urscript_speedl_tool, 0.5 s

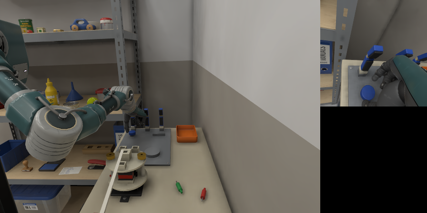R -145 355 824, -21 97 14, 55 0 84, 26, tips 15 18 124, 15 75 125, 6 44 74, -10 40 67, -21 39 60. Base. Camera 397, -1 30 95, 100 4 0

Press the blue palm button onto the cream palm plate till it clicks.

speedl(in_tool([-0.011, 0.001, 0.042, 0.00, 0.00, 0.00]), a=5)
rq_move(185)
set_thumb([0.000, 0.000, 0.000])
set_index([0.000, 0.000, 0.000])
set_middle([0.000, 0.000, 0.000])
set_ring([0.000, 0.000, 0.000])
set_little([0.000, 0.000, 0.000])
set_base([0.000, 0.000, 0.000])
